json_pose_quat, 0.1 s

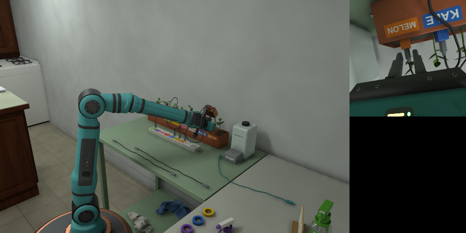R 839 -166 128, 86 13 -49, -15 99 0, 24. Base. Camera -296 -1232 816, 57 73 -37, 79 -61 1
{"arm": {"position": [0.839, -0.166, 0.128], "rotation": [0.503, -0.062, 0.861, 0.038], "gripper": 0.024}, "base": [0.000, 0.000, 0.000]}

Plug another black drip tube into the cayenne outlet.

{"arm": {"position": [0.813, -0.170, 0.144], "rotation": [0.492, -0.051, 0.869, 0.031]}}
